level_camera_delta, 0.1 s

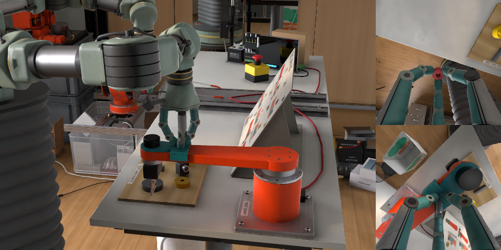R -22 539 1216, 0 100 1, -14 -1 99, 6, tips 0 -8 146, 9 6 146, -11 7 146. L -134 553 1664, 0 100 0, 63 0 -78, 21, tips 0 18 146, 16 -9 146, -16 -9 146. Base. Camera 723, 0 38 93, 100 1 0

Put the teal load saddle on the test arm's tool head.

R499508497499500502494t500503499i495496498m506497498 L501500500500500500485t500492496i491506496m509506496 B500500500
